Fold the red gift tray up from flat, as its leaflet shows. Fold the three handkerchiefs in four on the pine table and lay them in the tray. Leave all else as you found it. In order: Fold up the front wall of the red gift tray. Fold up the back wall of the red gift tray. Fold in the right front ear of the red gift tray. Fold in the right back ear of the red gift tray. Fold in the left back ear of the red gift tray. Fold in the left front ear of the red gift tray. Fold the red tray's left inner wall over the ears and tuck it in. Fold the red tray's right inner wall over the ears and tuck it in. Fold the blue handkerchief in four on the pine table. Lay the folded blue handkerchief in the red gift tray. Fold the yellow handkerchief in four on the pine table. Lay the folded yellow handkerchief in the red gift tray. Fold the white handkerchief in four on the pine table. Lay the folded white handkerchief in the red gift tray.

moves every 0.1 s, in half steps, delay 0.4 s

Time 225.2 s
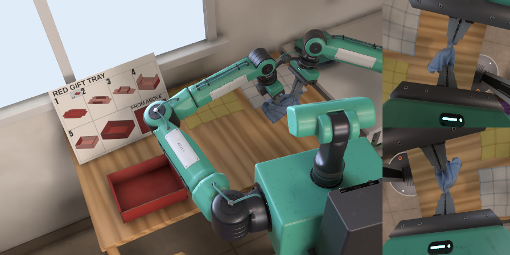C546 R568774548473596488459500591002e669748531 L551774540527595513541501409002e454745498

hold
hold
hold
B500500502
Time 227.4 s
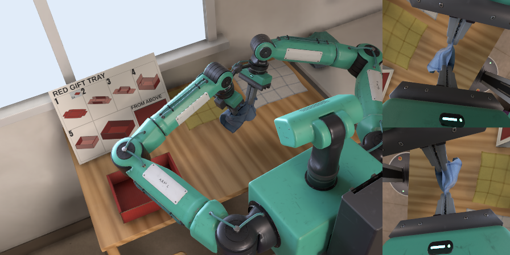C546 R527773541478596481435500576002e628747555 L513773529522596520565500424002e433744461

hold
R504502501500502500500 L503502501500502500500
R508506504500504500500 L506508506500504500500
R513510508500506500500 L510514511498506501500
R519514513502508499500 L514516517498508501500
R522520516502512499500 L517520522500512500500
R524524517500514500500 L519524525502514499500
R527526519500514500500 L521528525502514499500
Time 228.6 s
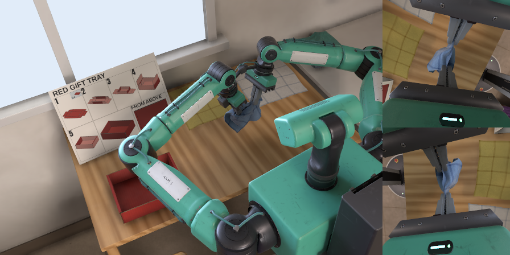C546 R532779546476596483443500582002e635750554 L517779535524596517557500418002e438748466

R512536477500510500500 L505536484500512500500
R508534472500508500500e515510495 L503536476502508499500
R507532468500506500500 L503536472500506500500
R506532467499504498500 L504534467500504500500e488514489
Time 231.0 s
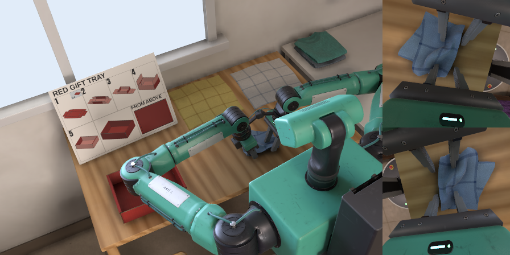C546 R545813523473596488460500592040e650764549 L528814515527596512541500409040e434769461

R505478496 L502486493499500503500
R508468498 L500480494
R514460498 L501472496
R525454505502500499500 L503466495499500503500
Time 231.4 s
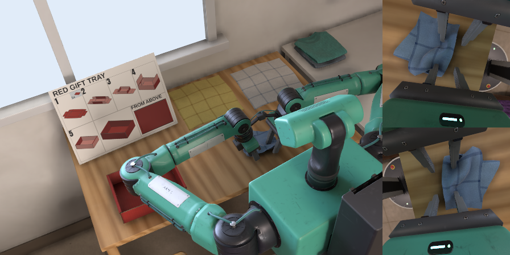C546 R546812520473596488460500592040e651763549 L529813513527596512541500409040e434768461

R535454512503500497497 L506462494
R546460519502500493500 L510462497497500505500
R550468526503500491500 L515466501497500509497
R553476529505500490500 L521470508495500512500
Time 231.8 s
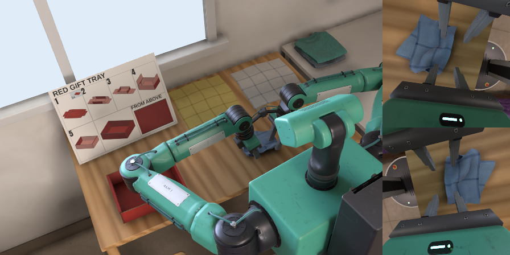C546 R548807520473596488460500592040e653760548 L529810512526596511541500409040e434765462

R555478528505500490500 L525476511494500514500
R556482530505500488500 L525482513494500514500
R557486532504500486500e516494491 L528488514494500514500e550466537
R557490532506500486500e529490478 L528496516494500514500
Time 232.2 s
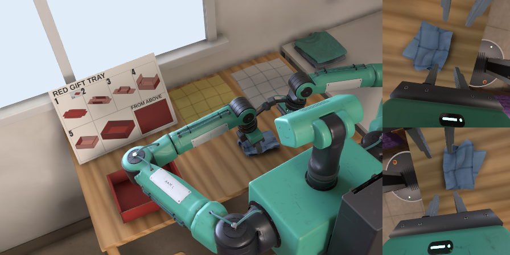C546 R558798524477597490460500592037e661756544 L532801512521597510540500409040e438759466

R558492532508500485500e529488478 L528498516495500512496
R551496528508500485500e520488483 L525502513497500509500
R541498523506500486500e511494490 L518506511497500509500
R531498517505500488500e506498494 L513504508498500507500
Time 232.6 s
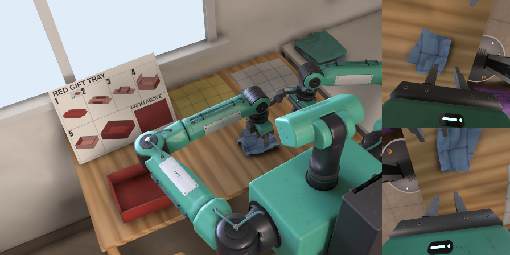C546 R570794532486599493460500592037e669754539 L537797515511599505540500409036e448752474

R521498512504500492500e503504497 L510502505499500504500
R510498505e501502497 L504500501
hold
hold
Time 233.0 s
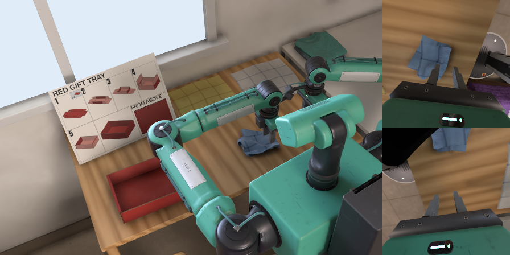C546 R582793538497600498460500592037e675752535 L543798519502600501540500409032e458749480

hold
L504506499
L509512501
L516518503
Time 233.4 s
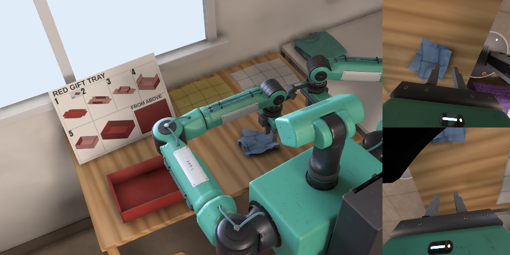C546 R585793540500600500460500592037e676752535 L544799520500600500540500408032e460748482

L520524504
L520534504
L516542505500500500500
L509542503
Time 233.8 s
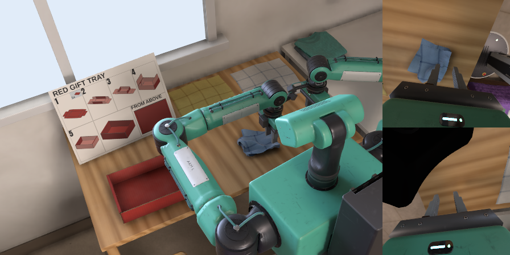C546 R585793540500600500460500592037e676752535 L545800520500600500540500409032e461749482

L504534499
L499526498
L499518496
L499508498
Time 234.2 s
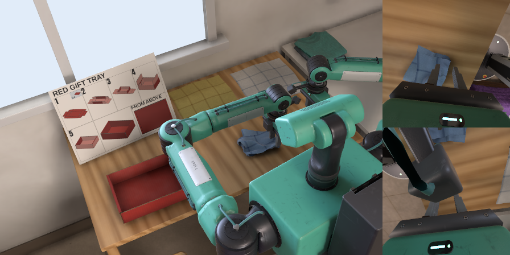C546 R585793540500600500460500592037e676752535 L549808522500600500540500409032e465753484

hold
hold
hold
L499500498
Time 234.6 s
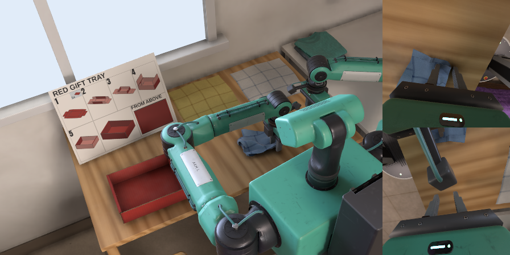C546 R585793540500600500460500592037e676752535 L550814522500600500540500409032e466757484

L499502498
L499502498
L499502498
L499504496
L499504496
L499504498
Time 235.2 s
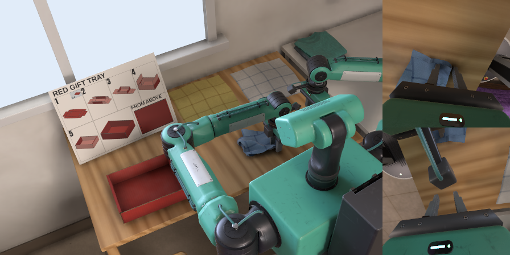C546 R585793540500600500460500592037e676752535 L550815522500600500540500409032e466758484

hold
hold
L499504498500500500495
hold
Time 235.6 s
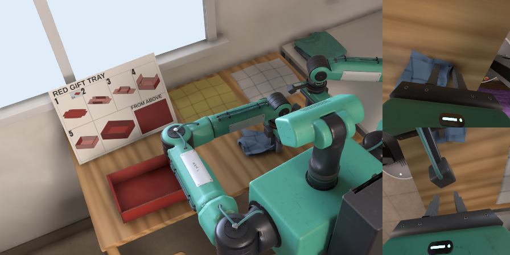C546 R585793540500600500460500592037e676752535 L550816522500600500540500409032e465758484

L499502498498500501492
hold
L499502498499500498494
hold
L497504499500500500493
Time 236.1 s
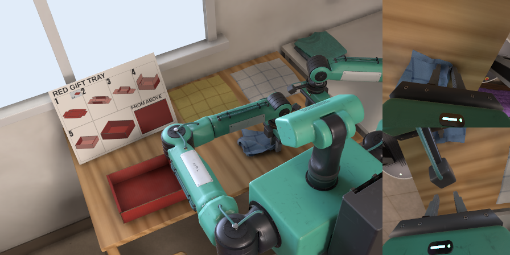C546 R585793540500600500460500592037e676752535 L550816522500600501541501409028e466758484

hold
L497502499
hold
L498504501
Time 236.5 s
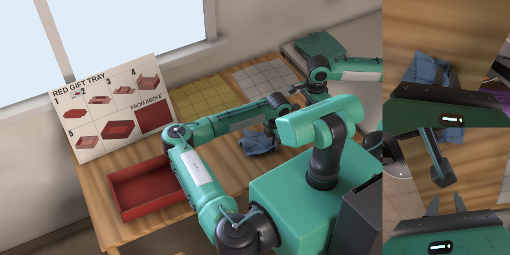C546 R585793540500600500460500592037e676752535 L550816523500600500540500409014e466758484

hold
hold
L497502499
hold
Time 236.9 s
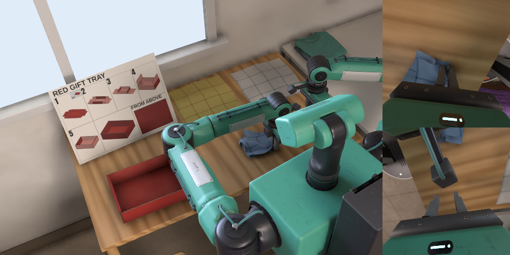C546 R585793540500600500460500592037e676752535 L550816523500600500540501409006e466758484

hold
L499504498
hold
hold
hold
hold
L499502498
hold
hold
hold
L497504499
hold
hold
L499502498
hold
L499504498
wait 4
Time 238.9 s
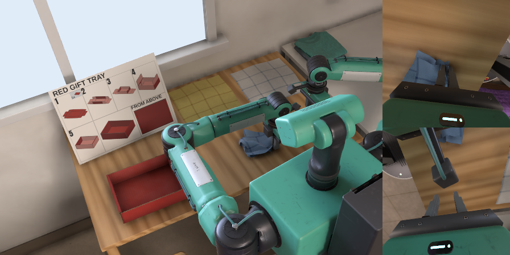C546 R585793540500600500460500592037e676752535 L550816523500600500540501409006e466758484

L499502498
hold
hold
hold
L497504499
hold
hold
hold
L499502498
hold
L499504498
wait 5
L499502498
hold
hold
hold
L497504499
hold
hold
R499498498
hold
L497502499
hold
hold
hold
L499496498
L497494499497500499500
L497494499499500498495
L499492498
L499490498500500500500
L499490498
